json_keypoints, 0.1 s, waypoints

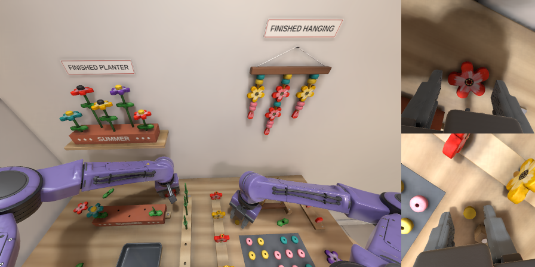R 314 -216 45, -8 11 -99, 83 56 0, 39. L 500 47 29, 12 1 -99, 5 -100 0, 63. Base. Camera 135 -20 643, 78 -18 -60, -22 -97 0
{"right": {"points": [323.1, -230.0, 164.0, 289.2, -232.8, 45.2, 338.0, -199.7, 45.1]}, "left": {"points": [485.5, 46.4, 147.9, 502.5, 5.5, 28.9, 498.0, 88.7, 28.8]}, "base": [0.0, 0.0, 0.000]}

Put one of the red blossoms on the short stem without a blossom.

{"right": {"points": [324.0, -230.4, 163.5, 289.4, -232.9, 44.9, 338.3, -200.0, 44.6]}, "left": {"points": [485.6, 47.5, 140.4, 502.9, 6.4, 21.5, 498.4, 89.6, 21.3]}}
